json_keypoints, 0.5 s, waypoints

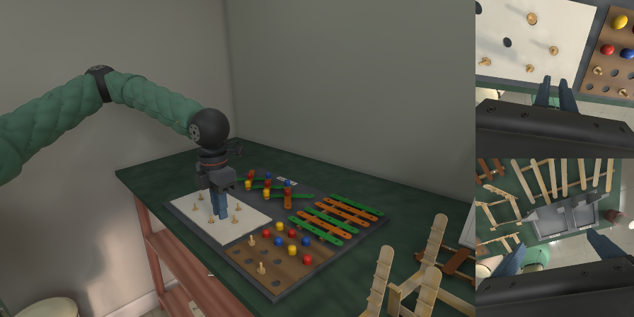R 679 -511 254, 0 0 -100, 0 -100 0, 110. L 587 114 67, 0 0 -100, 0 -100 0, 16. Base. Camera 309 -445 422, 49 80 -34, 83 -54 -9
{"right": {"points": [678.8, -511.2, 374.2, 678.6, -446.1, 254.3, 678.6, -576.1, 254.2]}, "left": {"points": [586.8, 114.6, 186.9, 587.4, 96.3, 66.9, 587.4, 132.7, 66.9]}, "base": [0.0, 0.0, 0.000]}

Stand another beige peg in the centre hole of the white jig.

{"right": {"points": [679.2, -511.7, 374.2, 679.0, -446.6, 254.3, 679.0, -576.6, 254.1]}, "left": {"points": [580.5, -39.7, 180.5, 581.0, -58.3, 60.6, 581.1, -21.9, 60.5]}, "base": [0.0, 0.0, 0.001]}
